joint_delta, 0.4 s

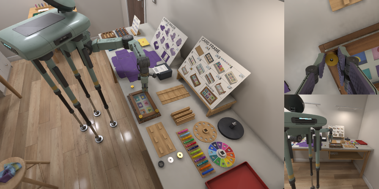R joints 51 95 82 79 -93 -98 105, 217 -594 59, 0 0 -100, -83 -56 0, 22. Torso joints 619. Base. Camera -413 -1039 920, 51 38 -77, 56 -83 -4

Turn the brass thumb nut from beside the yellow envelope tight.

R500500500500500500499511 B500500500
